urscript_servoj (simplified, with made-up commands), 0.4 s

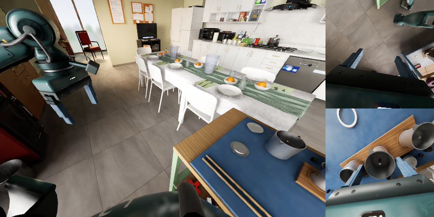R joints -40 75 62 83 -99 112 -136, 270 -635 978, -4 10 -99, 89 45 1, 90. L joints 113 75 -84 121 -69 111 -40, 334 320 1092, 0 0 -100, -100 2 0, 92. Torso joints 372. Base. Head 11 39. Camera 114 16 1312, 77 15 -62, 19 -98 0
right: servoj([-0.7056, 1.3152, 1.0809, 1.4442, -1.7348, 1.9623, -2.3745])
right: rq_move(46)
left: servoj([1.9654, 1.3010, -1.4619, 2.1099, -1.2105, 1.9330, -0.7053])
left: rq_move(42)
set_torso([0.372])
set_base([0.000, 0.000, 0.0000])
set_head([0.1878, 0.6725])

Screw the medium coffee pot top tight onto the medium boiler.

right: servoj([-0.7069, 1.2614, 1.1184, 1.5528, -1.8206, 1.9364, -2.3498])
set_base([0.000, 0.000, 0.0003])
